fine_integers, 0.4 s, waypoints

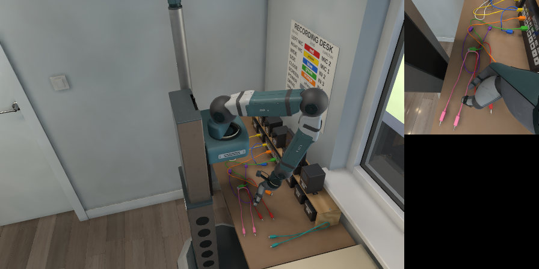R 160 -112 93, -60 -32 -74, 23 81 -54, 12, tips 15 28 125, 15 66 126, 7 44 75. Base. Camera -178 -996 1219, 11 79 -60, 97 -21 -9
15978,-11172,9311,-5334,-24455,6278,1158,1536,2816,12472,1546,6584,12573,656,4364,7459,0,0,0

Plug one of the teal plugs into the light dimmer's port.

16318,-18938,9030,-4271,-23193,2150,1159,1546,2866,12492,1541,6568,12573,645,4298,7443,1,0,0
